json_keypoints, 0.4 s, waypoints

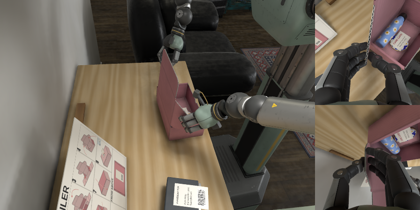R 436 -182 181, 43 41 -80, -78 62 -10, 0, tips 0 -9 144, 23 5 146, 0 7 146, -23 8 147. L 434 166 178, 46 -47 -76, -80 -59 -12, 0, tips 0 8 145, 23 -6 146, 0 -7 146, -23 -7 147. Base. Camera 682 701 852, -17 -68 -72, -98 21 3
{"right": {"points": [384.1, -231.9, 277.5, 443.6, -188.4, 182.2, 428.0, -176.1, 180.2], "thumb": [0.0, -8.7, 144.1], "index": [23.0, 5.0, 145.8], "middle": [0.0, 6.8, 146.0], "ring": [-23.0, 8.1, 146.8]}, "left": {"points": [379.0, 221.4, 268.6, 425.9, 159.7, 176.5, 441.9, 171.5, 178.9], "thumb": [0.0, 7.8, 144.6], "index": [23.0, -6.2, 146.2], "middle": [0.0, -7.0, 145.9], "ring": [-23.0, -7.0, 146.6]}, "base": [0.0, 0.0, 0.000]}

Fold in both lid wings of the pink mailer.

{"right": {"points": [355.6, -214.6, 266.3, 423.3, -174.0, 175.3, 410.6, -157.9, 175.4], "thumb": [0.0, 12.5, 132.4], "index": [23.0, -5.6, 141.2], "middle": [0.0, -2.7, 141.7], "ring": [-23.0, -4.2, 141.7]}, "left": {"points": [345.5, 200.3, 254.7, 404.6, 139.1, 169.5, 417.6, 154.3, 169.9], "thumb": [0.0, -13.7, 132.2], "index": [23.0, 4.1, 141.3], "middle": [0.0, 3.9, 140.9], "ring": [-23.0, 8.8, 139.7]}, "base": [0.9, 0.1, 0.000]}
